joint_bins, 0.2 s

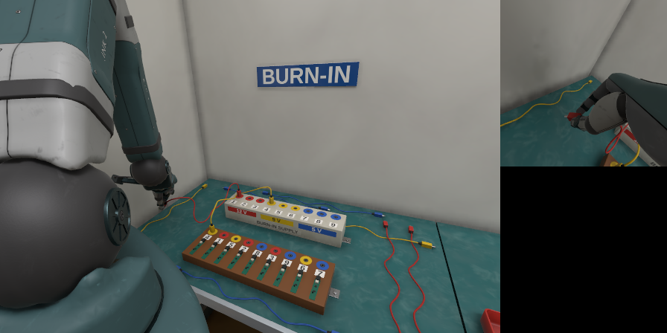R joints -55 36 134 -38 23, 319 413 132, -6 32 -94, 80 58 15, 0, tips 16 36 125, 16 58 126, 7 45 63. Torso joints 713. Base. Camera 62 -236 508, 64 66 -39, 70 -71 -6

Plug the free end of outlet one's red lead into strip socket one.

138 109 139 134 93 0 128 128 128 128 128 128 128 128 128 128 128 128 128
